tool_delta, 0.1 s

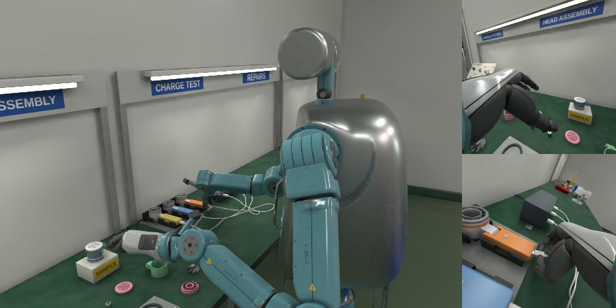R -115 632 1408, -26 95 20, 55 -3 83, 0, tips 13 37 105, 19 56 108, 7 45 63. L -256 449 764, -46 62 64, 89 39 26, 57, tips 15 3 125, 15 -96 125, 7 -44 74. Base. Camera 656, -1 26 96, 100 2 0

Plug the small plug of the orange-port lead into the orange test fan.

R504499500500500501500t509521487i505479484m500500499 L500500501500500500501t500500500i500500500m500500500 B500500500
